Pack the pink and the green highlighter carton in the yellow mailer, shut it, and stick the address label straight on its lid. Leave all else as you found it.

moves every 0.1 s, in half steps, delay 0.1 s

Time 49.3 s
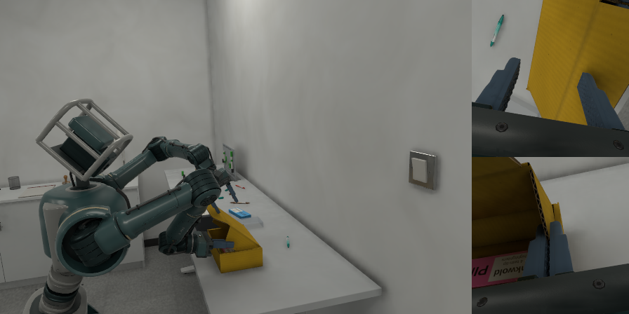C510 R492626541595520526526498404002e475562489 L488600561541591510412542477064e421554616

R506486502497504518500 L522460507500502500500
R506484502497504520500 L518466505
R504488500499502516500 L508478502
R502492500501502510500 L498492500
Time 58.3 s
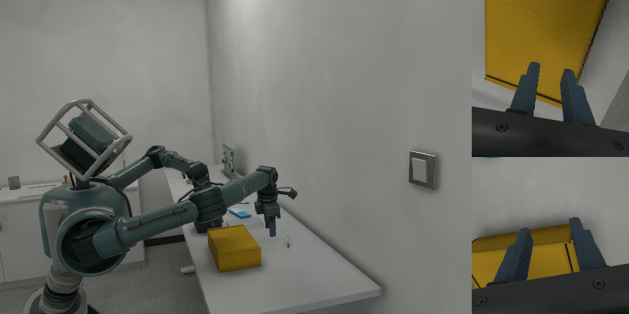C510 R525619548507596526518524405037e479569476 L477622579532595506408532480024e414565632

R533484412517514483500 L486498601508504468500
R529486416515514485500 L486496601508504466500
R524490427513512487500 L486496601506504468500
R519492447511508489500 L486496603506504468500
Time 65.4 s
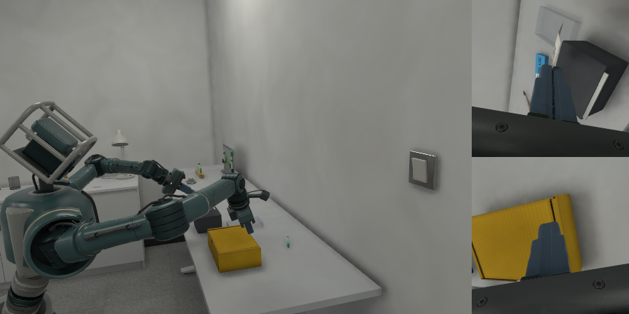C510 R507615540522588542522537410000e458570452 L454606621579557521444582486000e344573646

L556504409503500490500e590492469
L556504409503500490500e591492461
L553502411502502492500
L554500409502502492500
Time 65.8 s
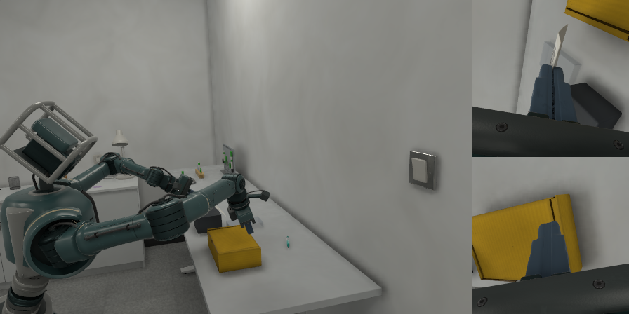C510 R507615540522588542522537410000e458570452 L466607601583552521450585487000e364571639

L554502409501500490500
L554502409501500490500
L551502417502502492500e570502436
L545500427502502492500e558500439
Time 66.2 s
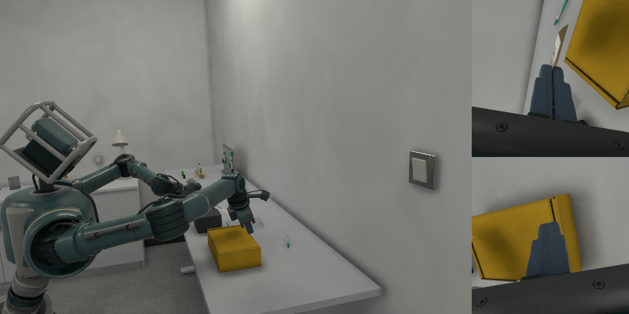C510 R507615540522588542522537410000e458570452 L477607581586546521455589488000e382572627

L531502446
L520502465
L509500485500500498500
hold
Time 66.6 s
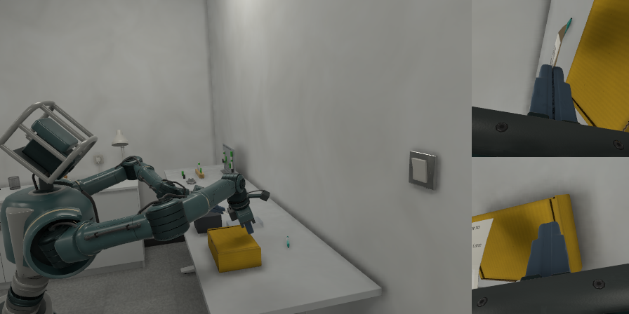C510 R507615540522588542522537410000e458570452 L485607568588543521458590490000e392572616

hold
hold
hold
L498514500
R500500504 L496532502
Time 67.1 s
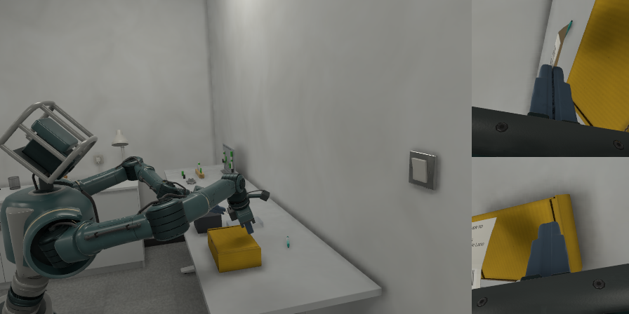C510 R507615540522588542522537410000e458570452 L485607567588542521459591490000e392573616

R497502518 L492550502
R492504540 L488558501
R488508567 L486554499
R485510587 L486544499e502518502
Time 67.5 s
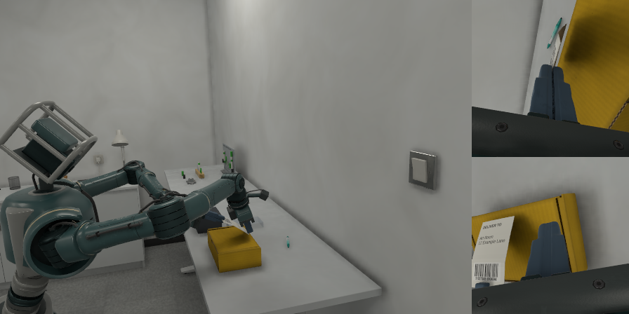C510 R506615544522588542522537410000e459570456 L483617568588542521459591490000e393578617

R482512595 L486536497
R480516595 L486534495
R483528585 L488532495
R486542571 L490530497
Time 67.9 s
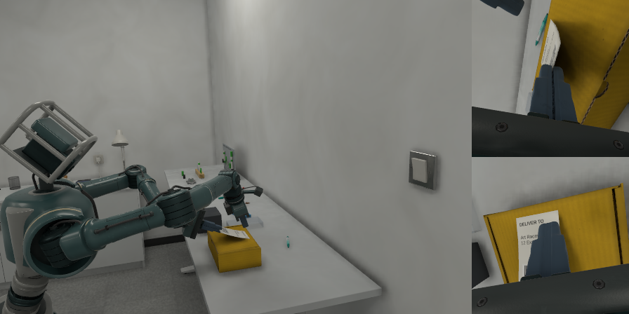C510 R502618564522588541522537410000e460570473 L480625567588542521459591490000e393582617

R491550546 L492522500
R497550522 L494514500
R500536506
R500522500 L498500498500500500514
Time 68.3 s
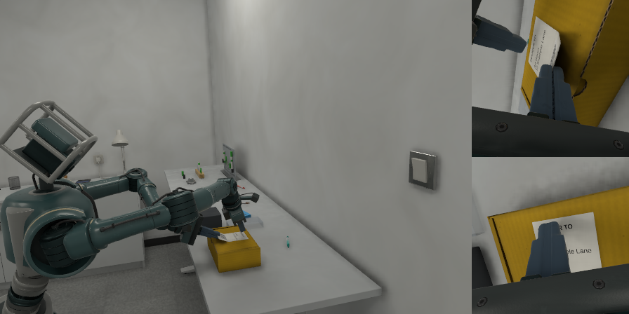C510 R500628575522588541521537410000e460575483 L478630567588542521459591490000e393585618

R500510500 L500494500
L500490498
hold
hold
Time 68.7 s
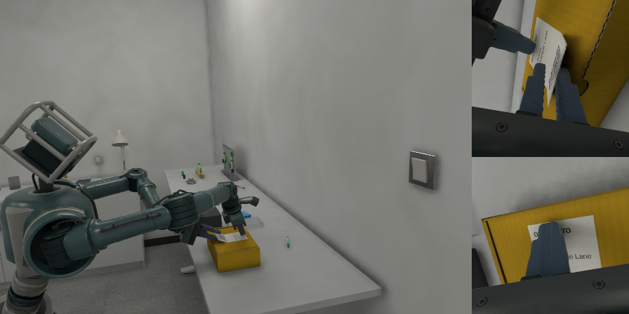C510 R500631575522588542521537410000e460576484 L478630567588542522459591490014e393585618

R502506498500500500500
L502500502
hold
hold
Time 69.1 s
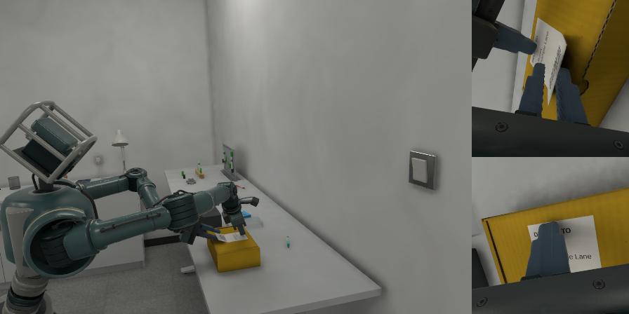C510 R500631575522588542522538410000e460576483 L478629566588542521459591490014e393585618

hold
R502510500 L492498498
R502512500 L482496495
R500514498 L474494494
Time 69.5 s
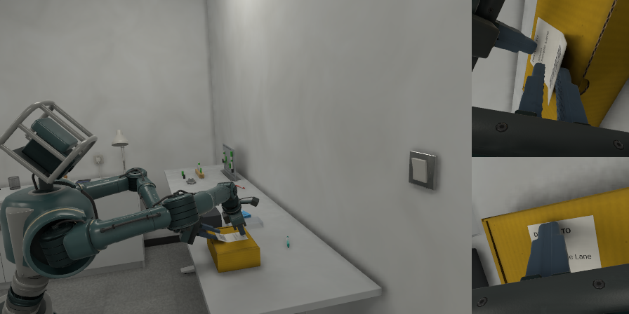C510 R500631575522588542521538410000e460576483 L477629566588542521459591490014e393585618

L470492496e494484506
L468486506e485484517
R500510498 L469480522500500502540e474482528
R502492498 L472468540500500500540e462478540
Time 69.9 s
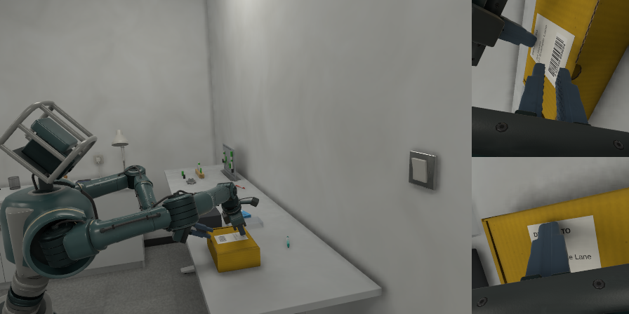C510 R500631575522588542522538410000e460576483 L471627566588542521459591490014e391583620

R496476498 L475458551500500500540e451470545
R466476492 L477450551500500500535
R439492484e498470468 L479444549
R455518487 L481444547
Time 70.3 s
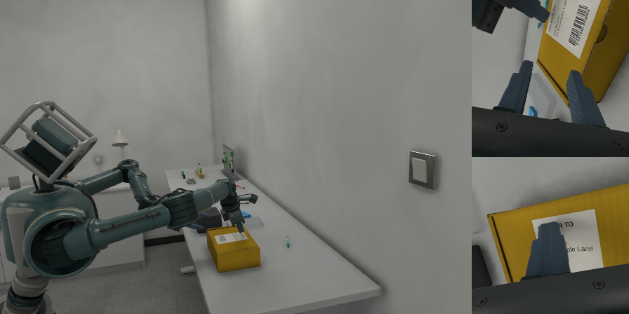C510 R497628575522588542522537410000e460574482 L465618576588542521459591490043e381577629

R484536497 L481446547
R498530500 L483456541
R498508500 L490466529
R498490498 L495482516
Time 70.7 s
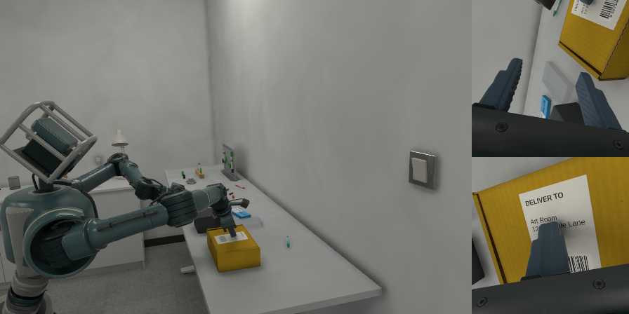C510 R492631573523588542521538410000e460572479 L461607586588542521459591490060e370571636

R492472498
R466474492
R439496486
R453520489
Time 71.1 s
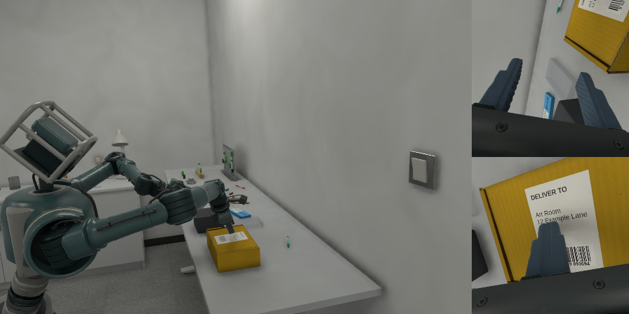C510 R488627572522588541521537410000e460570477 L460604588588542521459591490060e368570637

R484536495
R498528500
hold
R500510500500500502500
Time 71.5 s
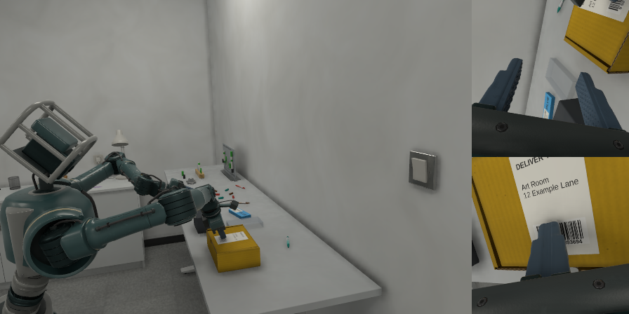C510 R482631571522588542521537410000e460570475 L460604588588542521459591490060e368570637

hold
R500508500
R500496500
R500478498498500500540
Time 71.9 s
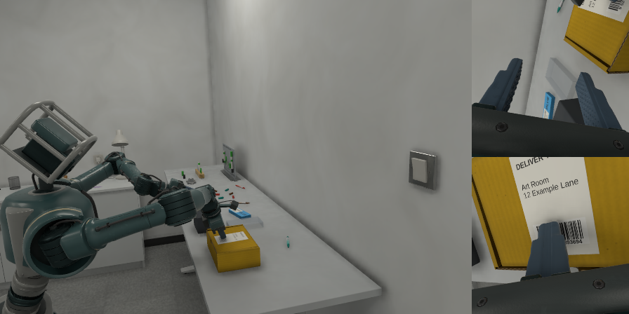C510 R482631571522588542521538410000e460570475 L460604588588542521459591490060e368570637

R505448488500500500540e493474486
R508428472500500500540e490466469
R513426453500500500540
R518432439500500500540
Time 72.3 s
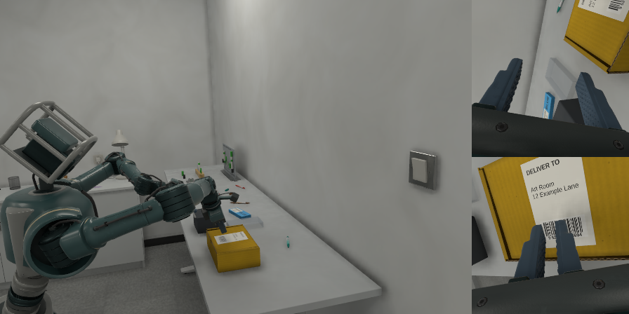C510 R483622568522588542521537410017e459566472 L460604588588542521459591490060e368570637

R520436431500500500533
R518442431
R513456447
R510470465
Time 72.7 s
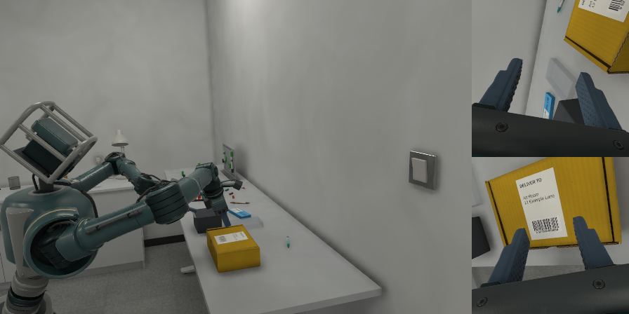C510 R487608553522588542522538410053e456562458 L460604588588542521459591490060e368570637

R505486482
hold
R500500500
hold
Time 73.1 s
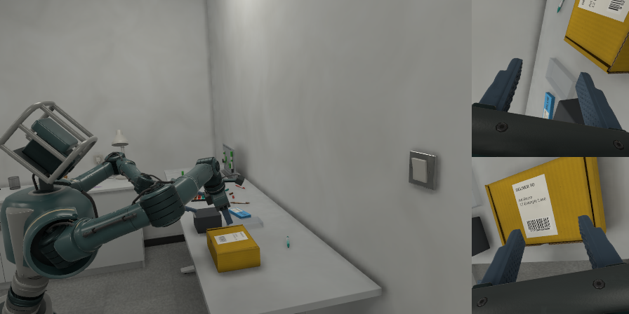C510 R488604548522588542522538410059e455562454 L460604588588542521459591490060e368570637

hold
hold
hold
hold
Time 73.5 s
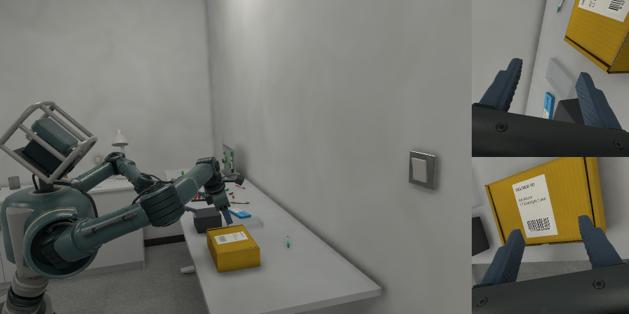C510 R488604548522588542522537410059e455562454 L460604588588542521459591490060e368570637

hold
hold
hold
hold
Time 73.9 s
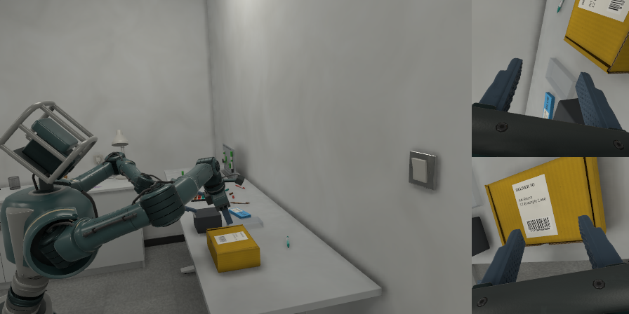C510 R488604548522588542522537410059e455562454 L460604588588542521459591490060e368570637

done
